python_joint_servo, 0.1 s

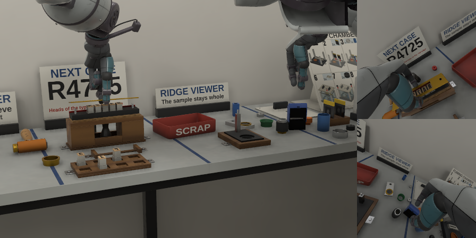R joints 93 34 -79 127 37 -98 84, 601 10 961, 0 0 -100, 100 0 0, 18, tips 22 31 153, 23 84 155, 9 54 93. L joints -21 94 33 106 71 -55 42, 619 584 935, -17 -4 -98, -95 -26 18, 18, tips 22 -31 153, 23 -82 154, 9 -56 79. Torso joints 464. Base. Camera -892 609 1240, 96 -15 -24, -16 -99 -1
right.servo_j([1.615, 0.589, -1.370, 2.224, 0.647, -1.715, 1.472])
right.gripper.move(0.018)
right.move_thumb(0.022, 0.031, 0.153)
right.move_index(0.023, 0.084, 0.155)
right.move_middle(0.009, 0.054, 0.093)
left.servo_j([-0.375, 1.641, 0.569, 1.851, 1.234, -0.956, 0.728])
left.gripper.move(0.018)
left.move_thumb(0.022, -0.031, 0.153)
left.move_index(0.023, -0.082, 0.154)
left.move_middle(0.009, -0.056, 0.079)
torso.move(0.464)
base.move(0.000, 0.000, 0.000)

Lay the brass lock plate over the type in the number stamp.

right.move_index(0.023, 0.085, 0.155)
right.move_middle(0.008, 0.054, 0.093)
left.servo_j([-0.387, 1.659, 0.562, 1.833, 1.261, -0.947, 0.730])
left.gripper.move(0.003)
left.move_thumb(0.022, -0.042, 0.151)
left.move_index(0.024, -0.073, 0.152)
